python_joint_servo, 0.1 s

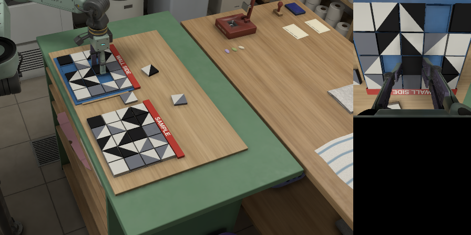R joints -83 106 78 127 -110 -90 -45, 577 107 48, 0 0 -100, 0 100 0, 47. Torso joints 619. Base. Camera 179 -1139 1081, 37 61 -70, 89 -45 8
arm.servo_j([-1.457, 1.853, 1.361, 2.215, -1.919, -1.568, -0.787])
arm.gripper.move(0.047)
torso.move(0.619)
base.move(0.000, 0.000, 0.000)

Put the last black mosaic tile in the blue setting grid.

arm.servo_j([-1.456, 1.846, 1.371, 2.220, -1.907, -1.562, -0.790])
arm.gripper.move(0.042)
